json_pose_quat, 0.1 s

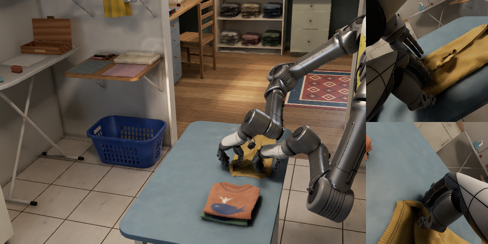R 554 51 827, -5 -24 -97, 100 0 -5, 31, tips 15 27 134, 25 74 135, 6 74 136, -11 75 132. L 415 52 827, 14 -23 -96, -99 7 -16, 31, tips 15 -27 134, 24 -74 136, 7 -74 135, -11 -75 132. Base. Camera 219 1484 1703, 32 -85 -42, -94 -32 -5
{"right": {"position": [0.554, 0.051, 0.827], "rotation": [0.066, 0.701, 0.703, -0.104], "gripper": 0.031, "thumb": [0.015, 0.027, 0.134], "index": [0.025, 0.074, 0.135], "middle": [0.006, 0.074, 0.136], "ring": [-0.011, 0.075, 0.132]}, "left": {"position": [0.415, 0.052, 0.827], "rotation": [0.029, 0.670, -0.729, 0.134], "gripper": 0.031, "thumb": [0.015, -0.027, 0.134], "index": [0.024, -0.074, 0.136], "middle": [0.007, -0.074, 0.135], "ring": [-0.011, -0.075, 0.132]}, "base": [0.000, 0.000, 0.000]}

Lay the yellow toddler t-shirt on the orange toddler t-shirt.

{"right": {"position": [0.555, 0.050, 0.820], "rotation": [0.066, 0.701, 0.703, -0.103], "gripper": 0.030, "thumb": [0.014, 0.027, 0.134], "middle": [0.006, 0.075, 0.136]}, "left": {"position": [0.414, 0.051, 0.820], "rotation": [0.029, 0.670, -0.729, 0.135]}}
